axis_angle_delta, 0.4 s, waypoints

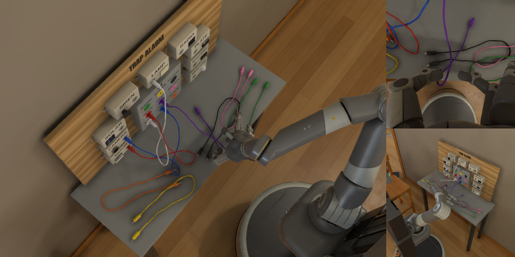R 504 99 63, 53 1 -85, 11 -99 5, 31, tips 0 -28 158, 30 125 157, 0 26 160, -30 124 157. Base. Camera 234 574 1490, 26 -28 -92, -70 -71 3

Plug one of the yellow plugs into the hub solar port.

position: -0.6 0.0 2.9; rotation: 0.91 0.35 0.24 0.1; thumb: 0.0 0.0 0.0; index: 0.0 0.0 0.0; middle: 0.0 0.0 0.0; ring: 0.0 0.0 0.0
base: 0.0 0.0 0.0
